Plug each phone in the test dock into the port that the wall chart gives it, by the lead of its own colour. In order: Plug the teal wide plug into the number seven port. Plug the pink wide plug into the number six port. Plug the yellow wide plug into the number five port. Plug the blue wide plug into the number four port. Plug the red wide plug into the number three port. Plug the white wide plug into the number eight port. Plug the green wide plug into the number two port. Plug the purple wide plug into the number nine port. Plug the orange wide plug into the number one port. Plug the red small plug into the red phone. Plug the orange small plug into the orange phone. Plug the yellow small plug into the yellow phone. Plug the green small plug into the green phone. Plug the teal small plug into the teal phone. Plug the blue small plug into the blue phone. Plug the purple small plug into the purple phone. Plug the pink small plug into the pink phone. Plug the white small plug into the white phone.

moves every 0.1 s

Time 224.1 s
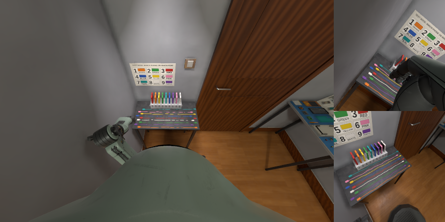C555 R437660324500600500503500600115t519487648i527625649m505626650r484626645e485665256

hold
Rm500498500
Ri497500500m500477498r500488501
Ri495500500m501448482r500451492
Ri493500499m502436455r502430465
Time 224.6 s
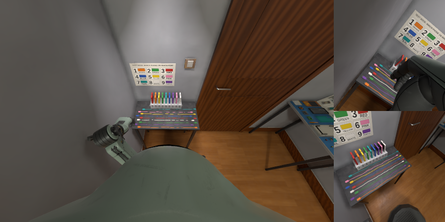C555 R437660324500600500503500600099t519487648i523624649m506585640r483592643e485665256

Rm502454450r503440438
Rm502480464r504472445
Rm501495486
Rm500498492r500500491
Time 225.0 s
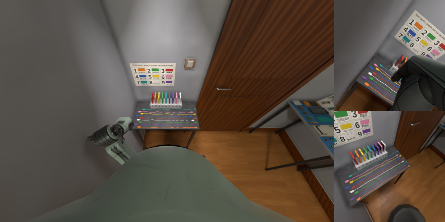C555 R437660324500600500503500600081t520487647i520621650m508553595r487548581e485665256

Ri500501500m500500494
R507502509t500503501i500497500m500500496
R518504522t500507501i500494500
R526505532t500510501i500491500
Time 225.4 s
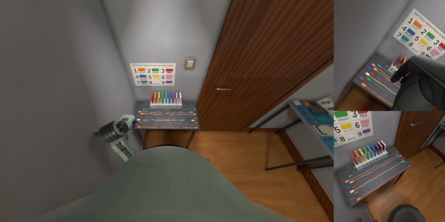C555 R442661330500600500503500600073t520492649i520616650m508553590r487548580e487665257

R530506537t500511500i500490500
R531507539t500510500i500490500
R531507538t500510500i500489498
R530506538t500510500i500489492
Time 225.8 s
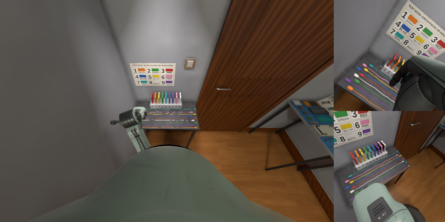C555 R456664347500600499503501600053t520505649i520601649m508553590r487548580e489665261

R530506538501499500500t500510496i501490487
R530507537t501511488i502491483
R528506535t501510484i502492488
R519504524t501508484i501491494
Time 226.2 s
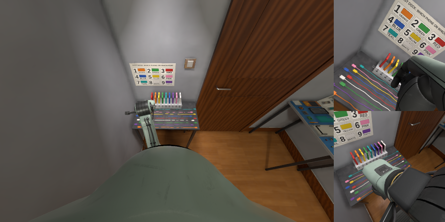C555 R468667362499600499502501600032t521520635i522588631m508553590r487548580e491664268

R508501510t501508491i501490499
Rt501509496i501493500
Rt501510499i501495500
R500500500i500496500
